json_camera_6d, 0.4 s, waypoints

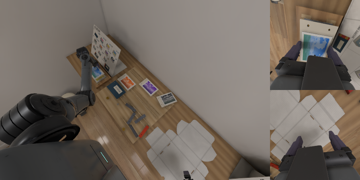R 310 534 568, 33 35 87, 15 90 -42, 94. L -376 -184 916, 1 42 91, 77 -59 26, 91. Base. Head 47 66. Camera 867, 0 -41 -91
{"right": {"position": [0.310, 0.534, 0.568], "rotation": [0.931, -0.272, -0.245, 0.151, 0.896, -0.417], "gripper": 0.094}, "left": {"position": [-0.376, -0.184, 0.916], "rotation": [-0.641, -0.691, 0.333, 0.767, -0.586, 0.261], "gripper": 0.091}, "base": [0.000, 0.000, 0.000], "head": [0.819, 1.152]}

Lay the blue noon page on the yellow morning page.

{"right": {"position": [0.310, 0.534, 0.568], "rotation": [0.933, -0.272, -0.234, 0.153, 0.891, -0.429], "gripper": 0.094}, "left": {"position": [-0.375, -0.182, 0.923], "rotation": [-0.641, -0.692, 0.332, 0.767, -0.586, 0.261], "gripper": 0.082}, "base": [0.000, 0.000, 0.000], "head": [0.818, 1.152]}
